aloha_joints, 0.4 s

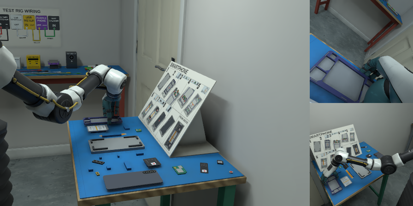R joints 50 -2 59 22 -76 -38, 670 -144 20, 1 1 -100, 77 63 1, 72, tips 16 3 125, 21 90 126, 4 90 125, -13 90 122, -27 86 110. Torso joints 320. Base. Camera -452 -801 480, 89 35 -28, 38 -93 4
[0.877, -0.032, 1.029, 0.377, -1.323, -0.662, 0.75, 0.016, 0.003, 0.125, 0.021, 0.090, 0.126, 0.004, 0.090, 0.125, -0.013, 0.090, 0.122, -0.027, 0.086, 0.110, 0.320, 0.000, 0.000, 0.000]

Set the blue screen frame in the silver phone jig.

[0.876, -0.032, 1.048, 0.376, -1.339, -0.655, 0.59, 0.016, 0.017, 0.125, 0.021, 0.082, 0.126, 0.004, 0.086, 0.125, -0.012, 0.088, 0.122, -0.028, 0.088, 0.110, 0.320, 0.000, 0.000, 0.000]
